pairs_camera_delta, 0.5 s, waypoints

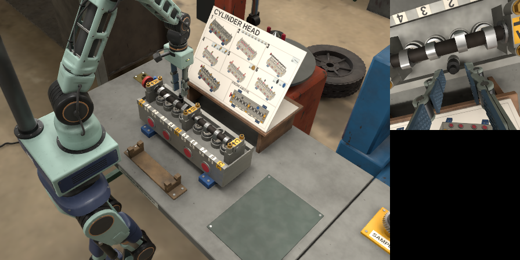R -57 -159 1451, 0 70 71, -68 -52 52, 36. Base. Camera 1120, 0 -70 -71

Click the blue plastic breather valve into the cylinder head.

position x=-40 y=-78 z=+35 rotation rx=-0.2 ry=-0.1 rz=+0.6 grip=+6 | base forward=+0 left=+0 turn_left=+0.0
